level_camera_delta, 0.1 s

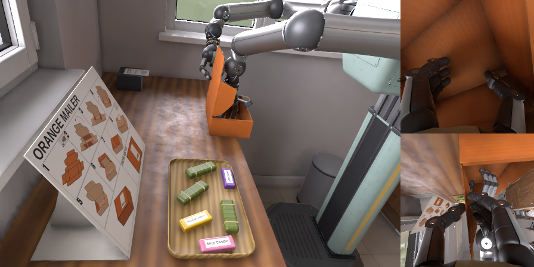R 96 382 1084, 4 65 -76, 100 0 6, 6, tips 0 -11 143, 23 9 145, 0 13 146, -23 18 144. L 152 515 953, -3 100 4, -53 2 -85, 66, tips 0 43 145, 23 -42 146, 0 -41 147, -23 -41 147. Base. Camera 1336, 6 52 85, 99 -12 0

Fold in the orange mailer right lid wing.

R502501514500500500499t500501499i500502500m500501500r500501499 L502513499500501501501t500501501i500496502m500500500r500500500 B500500500
